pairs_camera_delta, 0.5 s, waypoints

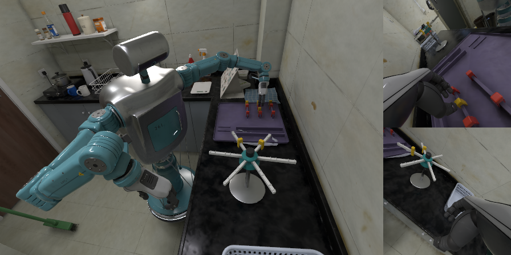R -96 202 499, -11 71 70, 97 22 -8, 52, tips 15 14 124, 21 80 125, 4 80 125. L 460 -165 1184, 14 77 62, 19 -64 74, 22, tips 15 -28 124, 24 -66 126, 6 -65 126. Base. Camera 766, -14 -77 -62

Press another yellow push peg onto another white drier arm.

R: position x=+0 y=+0 z=+0 grip=+1 thumb thumb_x=+0 thumb_y=+0 thumb_z=+0 index index_x=+0 index_y=+0 index_z=+0 middle middle_x=+0 middle_y=+0 middle_z=+0 | L: position x=+2 y=+12 z=+10 rotation rx=-0.4 ry=-0.1 rz=+0.1 grip=+1 thumb thumb_x=+0 thumb_y=+0 thumb_z=+0 index index_x=+0 index_y=+0 index_z=+0 middle middle_x=+0 middle_y=+0 middle_z=+0 | base forward=+0 left=+0 turn_left=+0.0
